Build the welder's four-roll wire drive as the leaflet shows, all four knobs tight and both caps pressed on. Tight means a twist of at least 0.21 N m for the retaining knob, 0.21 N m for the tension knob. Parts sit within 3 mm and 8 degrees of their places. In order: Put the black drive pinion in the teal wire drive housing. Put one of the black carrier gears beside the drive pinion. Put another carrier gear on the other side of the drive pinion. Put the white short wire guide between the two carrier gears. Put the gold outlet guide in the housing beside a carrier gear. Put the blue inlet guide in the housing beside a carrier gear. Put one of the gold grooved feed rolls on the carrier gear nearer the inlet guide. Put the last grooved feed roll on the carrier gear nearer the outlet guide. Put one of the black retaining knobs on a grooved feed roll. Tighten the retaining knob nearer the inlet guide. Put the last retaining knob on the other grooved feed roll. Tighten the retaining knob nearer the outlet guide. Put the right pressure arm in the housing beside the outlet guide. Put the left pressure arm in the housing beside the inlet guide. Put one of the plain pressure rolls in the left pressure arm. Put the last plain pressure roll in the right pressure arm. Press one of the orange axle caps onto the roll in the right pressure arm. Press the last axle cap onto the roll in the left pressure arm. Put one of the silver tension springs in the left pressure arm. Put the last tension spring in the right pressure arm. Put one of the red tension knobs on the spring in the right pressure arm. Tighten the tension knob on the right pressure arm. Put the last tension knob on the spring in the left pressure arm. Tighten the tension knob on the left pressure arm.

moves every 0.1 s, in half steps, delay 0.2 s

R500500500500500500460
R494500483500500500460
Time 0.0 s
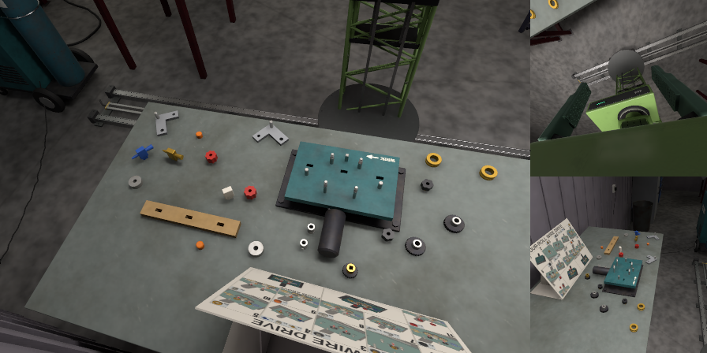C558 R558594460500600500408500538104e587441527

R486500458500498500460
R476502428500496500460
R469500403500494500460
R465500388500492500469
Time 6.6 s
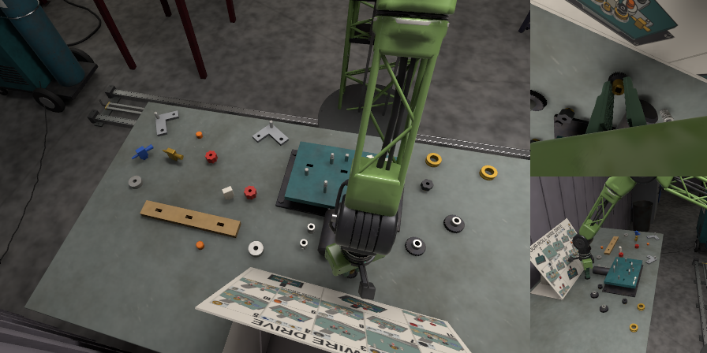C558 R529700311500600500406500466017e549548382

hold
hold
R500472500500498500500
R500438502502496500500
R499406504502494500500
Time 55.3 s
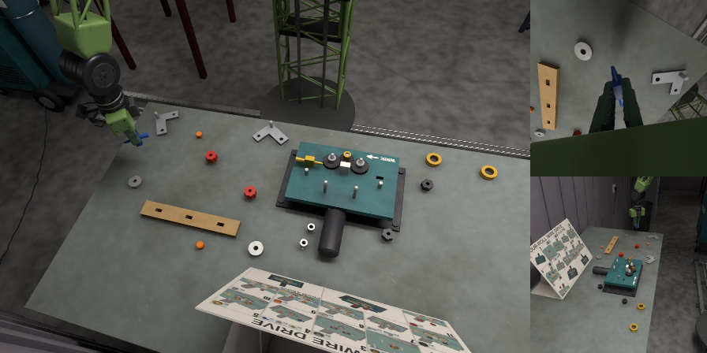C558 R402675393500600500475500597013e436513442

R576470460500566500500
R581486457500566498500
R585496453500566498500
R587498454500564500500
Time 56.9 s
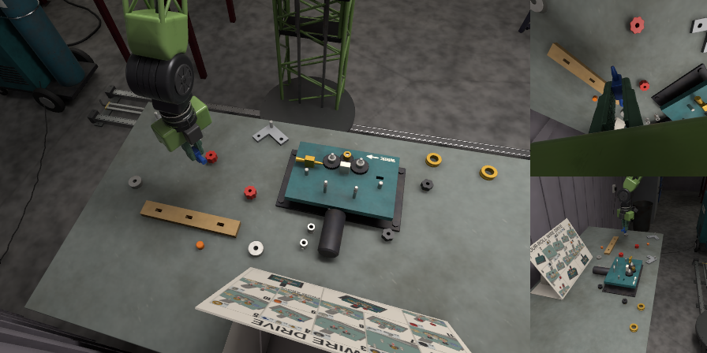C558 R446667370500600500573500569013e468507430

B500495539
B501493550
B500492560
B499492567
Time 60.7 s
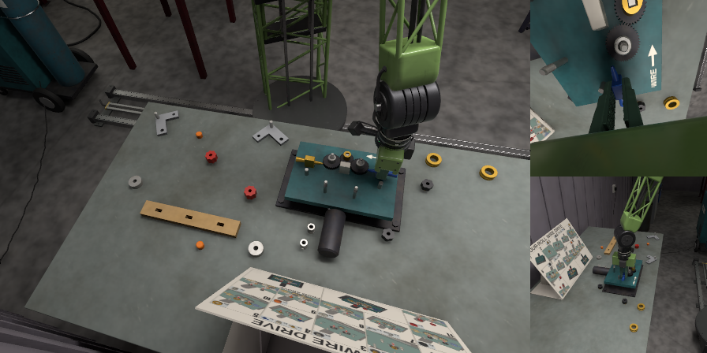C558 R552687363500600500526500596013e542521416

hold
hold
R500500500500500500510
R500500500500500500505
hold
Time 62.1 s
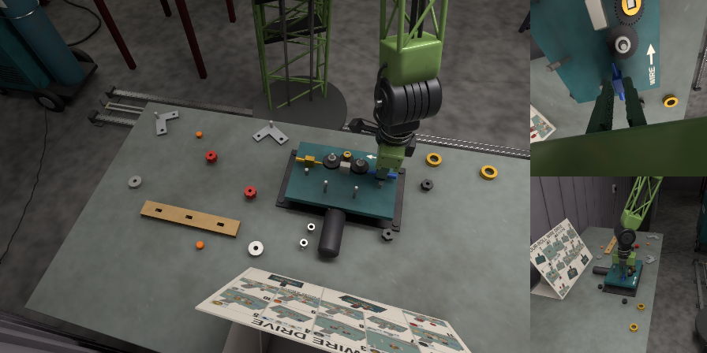C558 R552682363500600500526500596018e541518418

hold
R500496500500500500531
R506494501
R528484504
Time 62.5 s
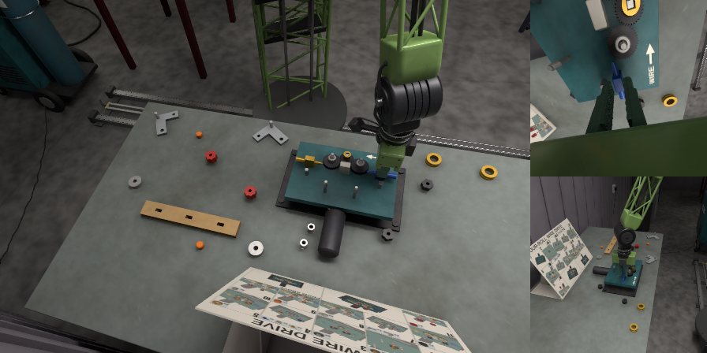C558 R552682363500600500526500596021e541518418

R556476506
R586480508
R606490511
R613496512
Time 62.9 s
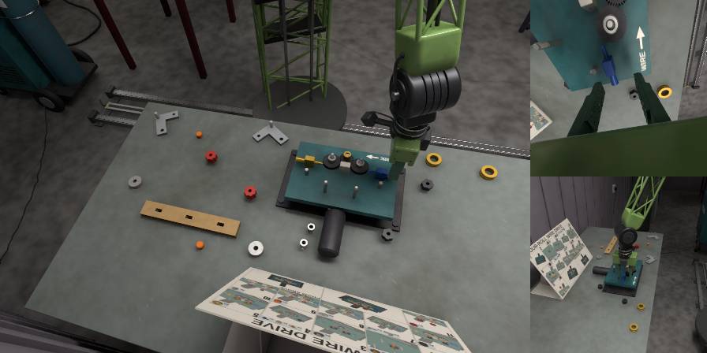C558 R564678364500600500526500596049e549516422

R613498512
R613500512
R613502514
R613506512
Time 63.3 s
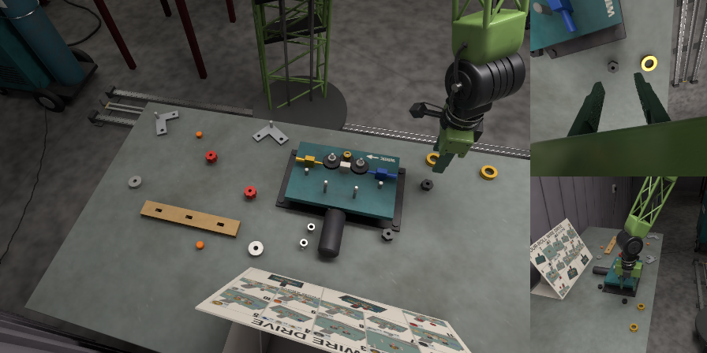C558 R589678367499600500526500596049e566518426

R609516511500500498500
R596532509
R580546509
R553554508
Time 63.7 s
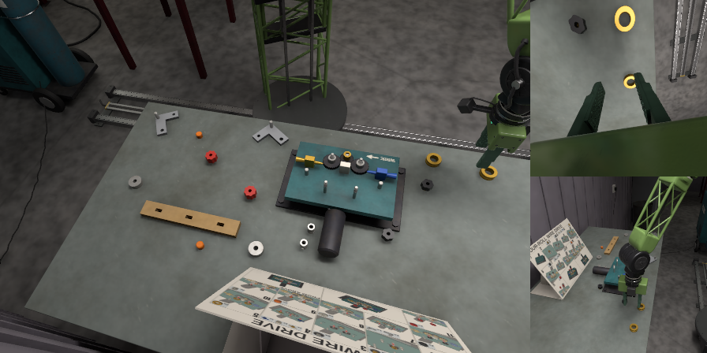C558 R613681369500600500526500596049e582524429

R530552502
R510540501
R504526501
R502512500
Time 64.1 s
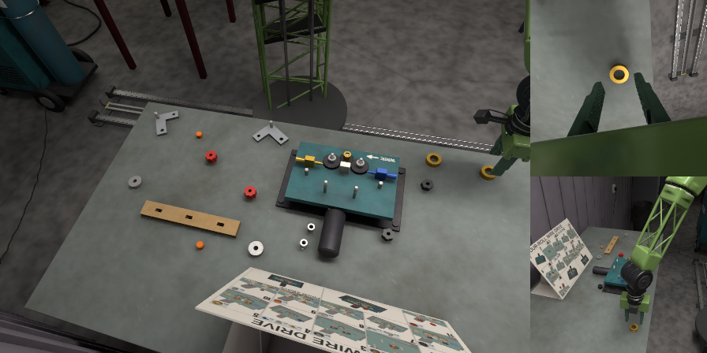C558 R621692370500600500526500596049e589533427

R500504500
hold
hold
R500514500
R498530500
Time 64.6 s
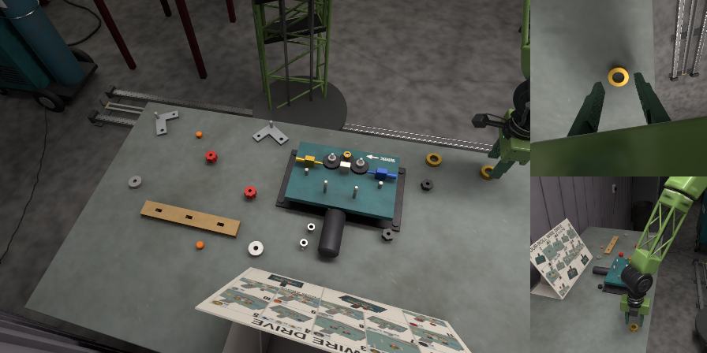C558 R621694370500600500526500596049e589534426

R500538500
R500534500
R500522500
hold
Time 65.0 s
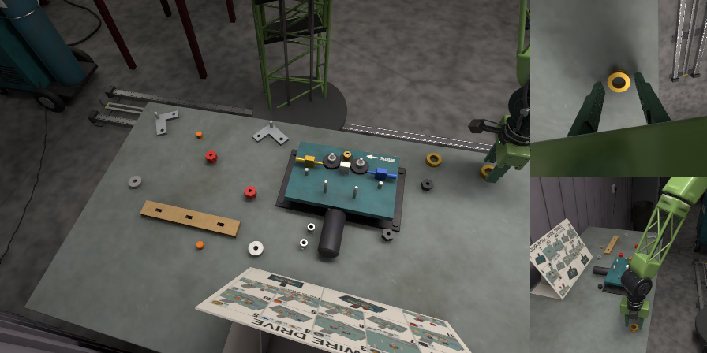C558 R621700370500600500526500596049e590540424

hold
hold
R500500500500500500475
R500500500
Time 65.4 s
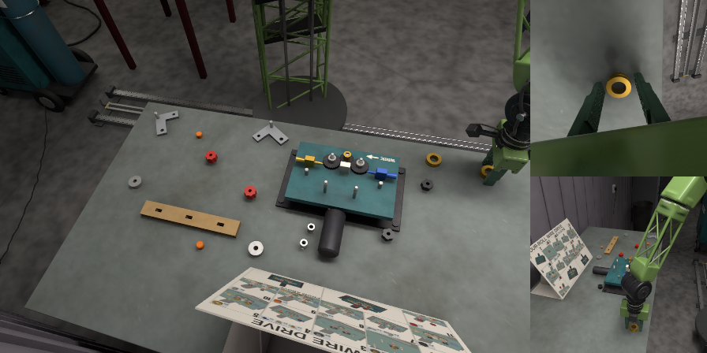C558 R621702370500600500526500596049e591541423

hold
hold
hold
hold
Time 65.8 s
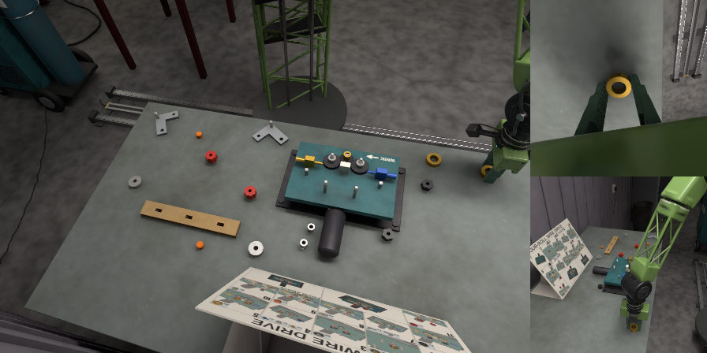C558 R621702370500600500526500596036e591541423

hold
hold
R498476500
R496448499
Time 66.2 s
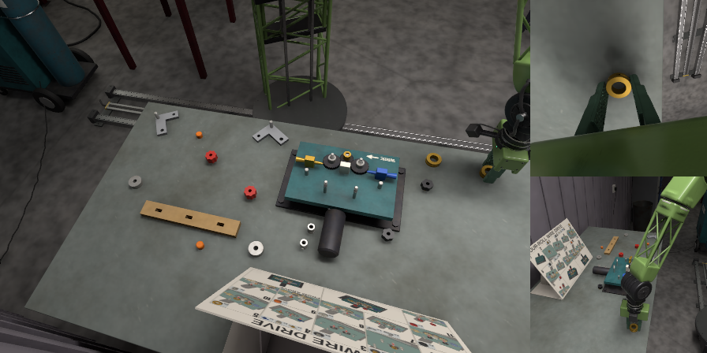C558 R621702370500600500526500596036e591541423

R486420502
R471408502
R449408501
R429420500
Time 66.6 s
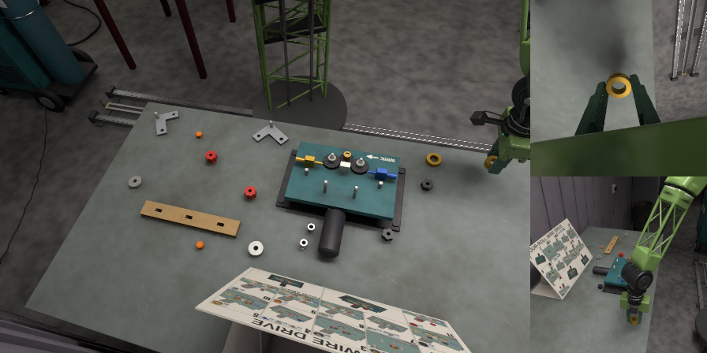C558 R617686370501600500526500596036e586528428

R411446500
R397468500
R391486501
R389496503
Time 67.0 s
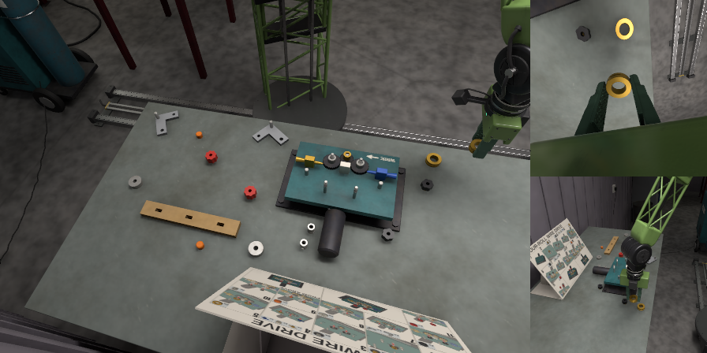C558 R598673370501600500526500596036e571515430

R389500501500502502500
R389500501
R391500501
R391502501
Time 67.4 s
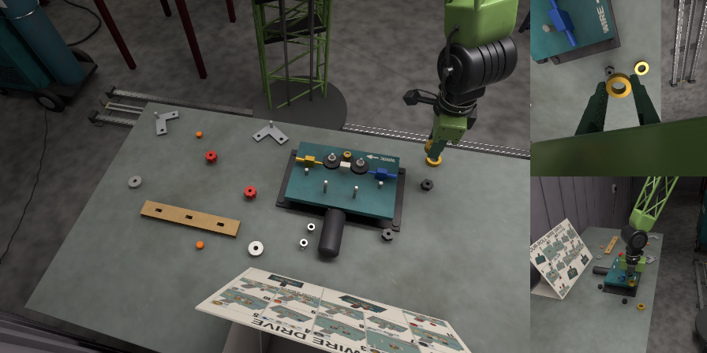C558 R573673371500600500527500596036e555510428

R393504501
R399506502
R415516502
R437524499
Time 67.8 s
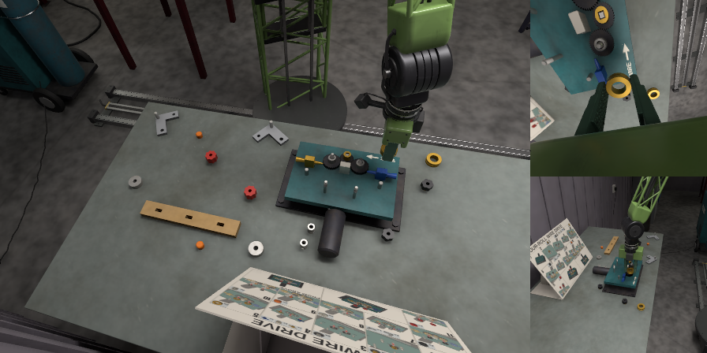C558 R550674371500600500527500596036e539509425

R468532500
R490534501
R500524500
hold
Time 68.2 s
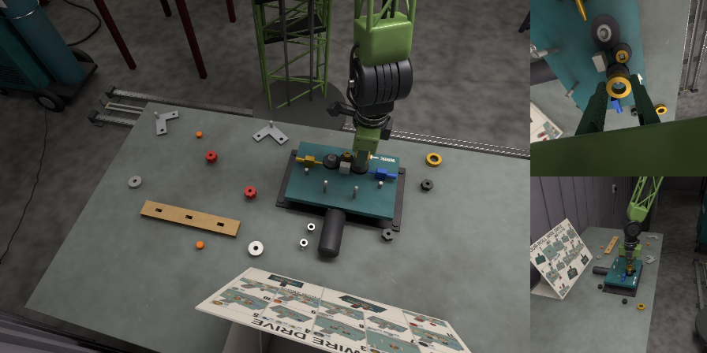C558 R541681371500600500527500596036e534513421

hold
hold
R500502500
R498502500
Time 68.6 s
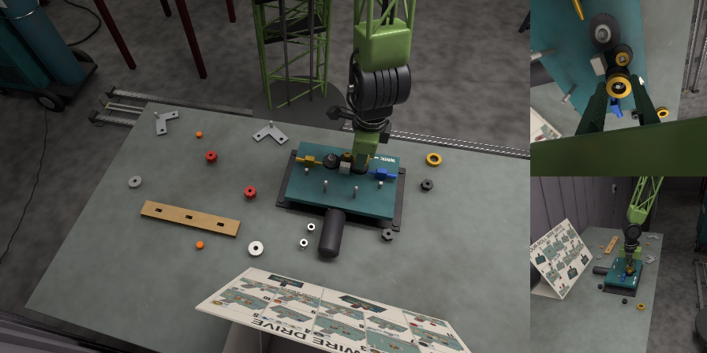C558 R541682371500600500527500596036e534514420

R498504498
R500506500
R500504500
hold
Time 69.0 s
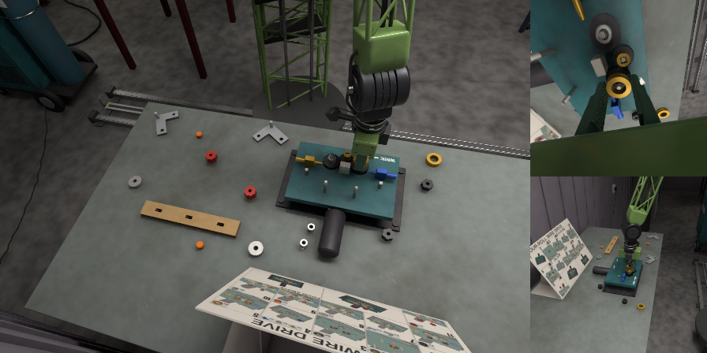C558 R541683371500600500527500596036e534515420

R500500500
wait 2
R500506500
R500512500
R500514500
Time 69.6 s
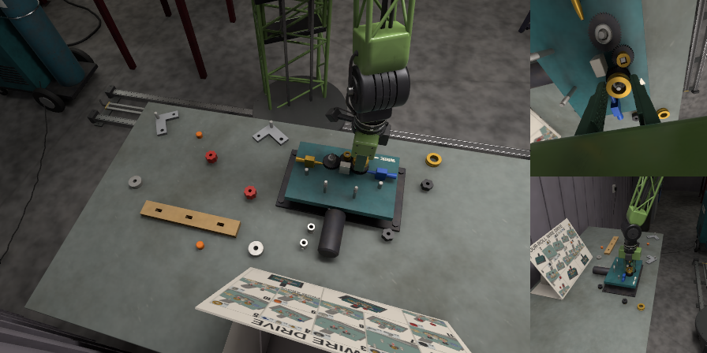C558 R541683371500600500527500596036e534515419

R500510500
R500506500
hold
hold
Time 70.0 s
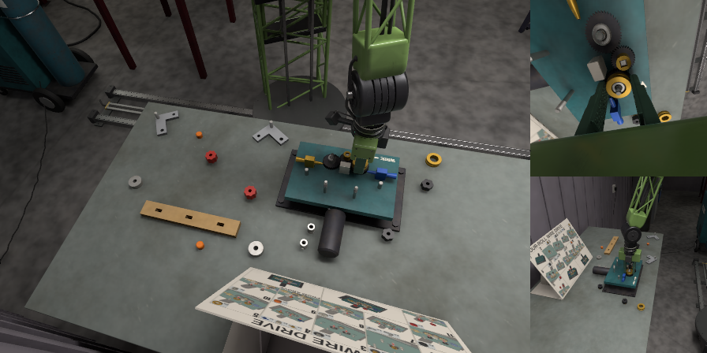C558 R541686371500600500527500596036e534517418

R500500500500500500513
hold
hold
hold
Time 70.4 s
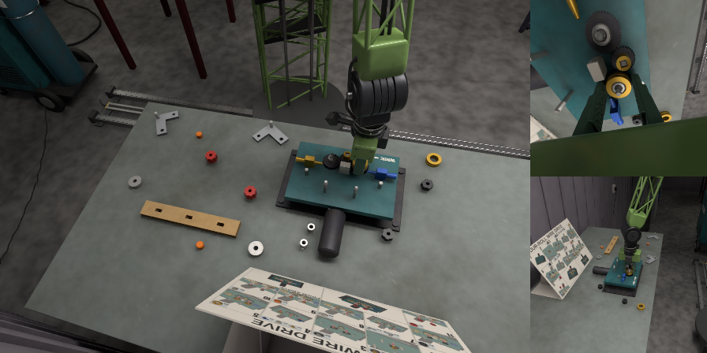C558 R541686371500600500527500596049e534517418

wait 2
R500494500
R504484501
R520464505
R543448510
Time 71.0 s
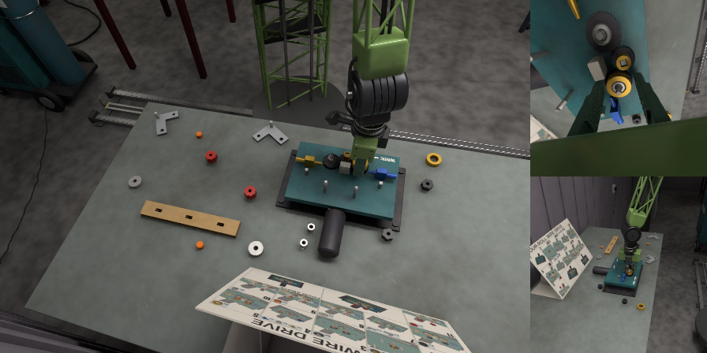C558 R541684371500600500527500596049e534516419

R572454516
R596470520
R608488523
R610498523
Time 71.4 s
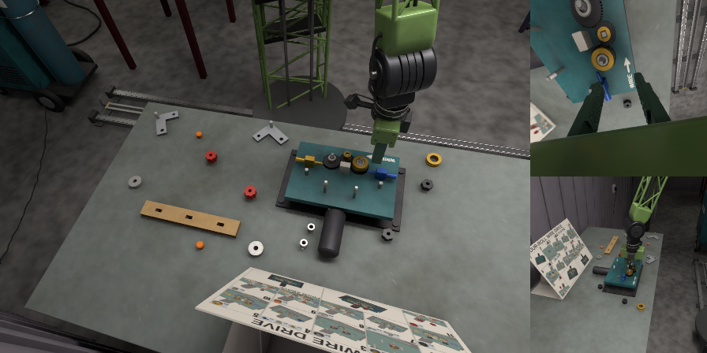C558 R556675374500600500527500596049e544509426

R610512523
R604526523
R586544518
R565560513
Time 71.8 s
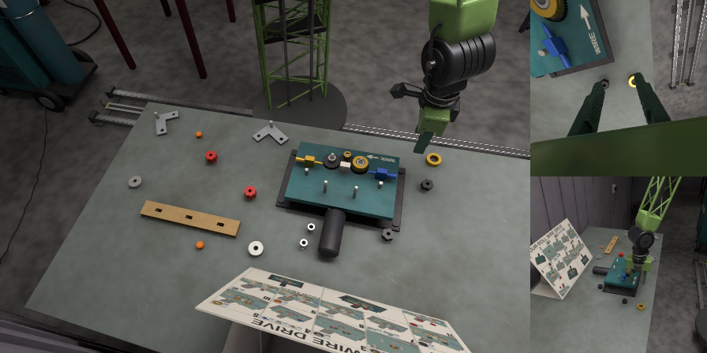C558 R580677380500600500527500596049e562511429

R541564508
R522556505
R508540503
R502526500
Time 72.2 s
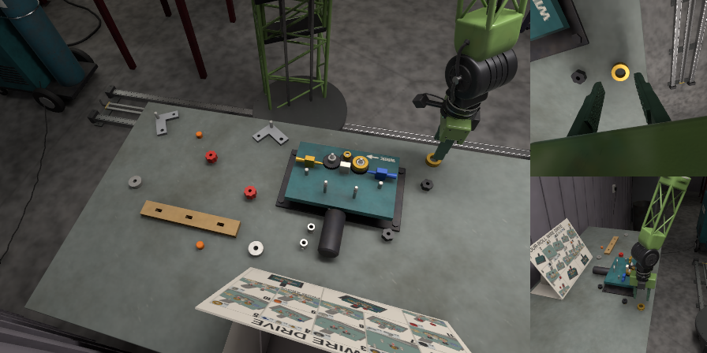C558 R590690382500600500527500596049e572522425

R500512500
R500504500
hold
hold
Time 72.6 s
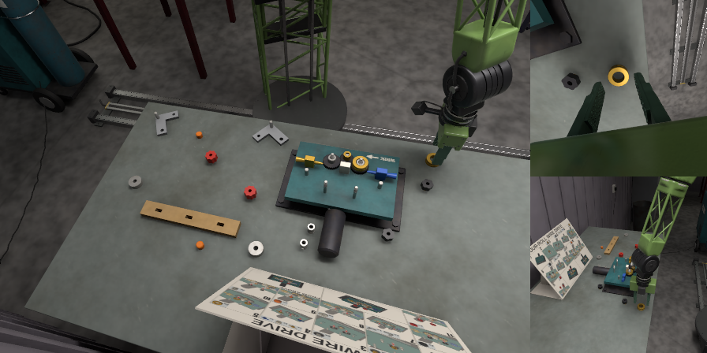C558 R591694382500600500527500596049e573525424

R500514500
R500528498500498498500
R500538498
R498536500500500500500
R500522502
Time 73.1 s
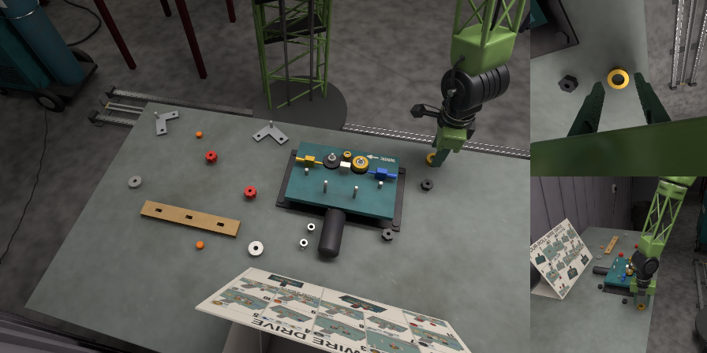C558 R591698382501600500526500596049e573529421

hold
R500498500
hold
hold
